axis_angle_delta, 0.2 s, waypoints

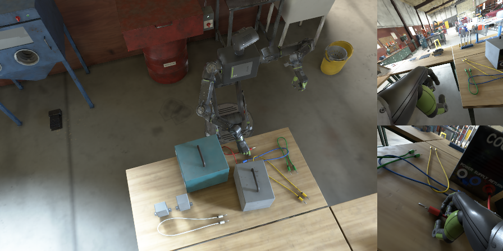R 608 -101 -4, -3 27 -96, 100 7 -1, 15, tips 17 26 106, 17 68 107, 6 44 74, -10 40 66, -22 39 60. L 400 301 335, 34 -24 -91, -91 -33 -26, 15, tips 17 -26 107, 17 -68 108, 6 -43 75, -10 -40 66, -21 -39 60. Base. Camera 1461 -650 2040, -50 8 -86, 25 97 -6

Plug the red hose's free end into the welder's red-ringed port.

right position: 0.0 0.0 -0.1; gripper: 0.8; thumb: 0.0 0.5 0.0; index: 0.0 -0.5 0.0; middle: 0.0 0.0 0.0; ring: 0.0 0.0 0.0; little: 0.0 0.0 0.0
left position: 0.0 0.0 0.0; gripper: 1.5; thumb: 0.1 0.0 0.0; index: 0.0 0.0 0.0; middle: 0.0 0.0 0.0; ring: 0.0 -0.1 0.0; little: -0.1 0.0 0.0
base: 0.0 0.0 0.0
